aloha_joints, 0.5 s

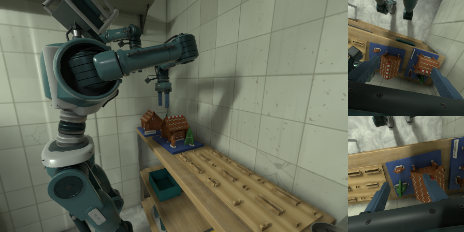R joints 105 14 -98 98 -76 84 -98, 406 8 258, 0 0 -100, 0 100 0, 70. L joints -20 141 58 116 -38 88 -120, 308 159 446, 0 0 -100, 0 100 0, 110. Torso joints 450. Base. Camera 19 -768 385, 49 84 -22, 86 -51 0
[-0.354, 2.455, 1.010, 2.018, -0.657, 1.544, -2.097, 1.00, 1.837, 0.245, -1.709, 1.712, -1.327, 1.468, -1.702, 0.63, 0.450, 0.000, 0.000, 0.000]

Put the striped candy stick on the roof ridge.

done
